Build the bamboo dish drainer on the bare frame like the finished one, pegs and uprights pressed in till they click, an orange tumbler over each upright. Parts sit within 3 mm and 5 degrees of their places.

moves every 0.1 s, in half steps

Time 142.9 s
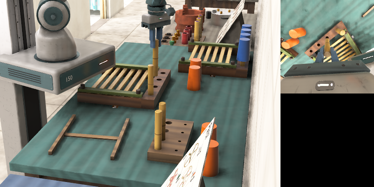C524 R512646682499600500424499435021e462516661

R500572500
R500542500
R498516500
hold
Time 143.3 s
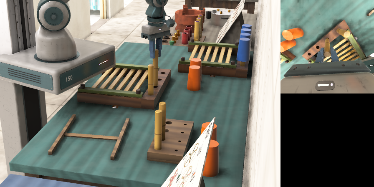C524 R512653682499600500424499435021e470521664

hold
hold
R500502500
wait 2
R500506498
R500510498
R498514500
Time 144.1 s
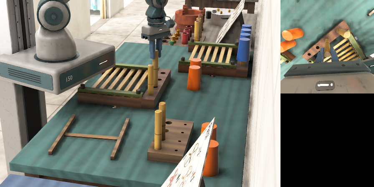C524 R512654682499600500424499435021e471521664

R498518500
R500528500
R500536500
R500536500
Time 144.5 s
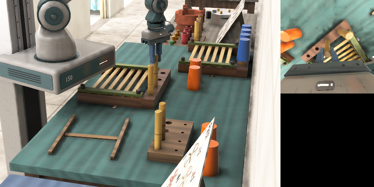C524 R512659682499600500424499435021e475524665

R500534500
R500532500
R500526500
hold
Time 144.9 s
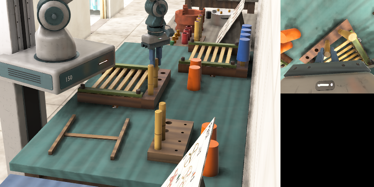C524 R512663682499600500424499435021e477526666

R498520500500500502500
hold
hold
R498508500e506502493
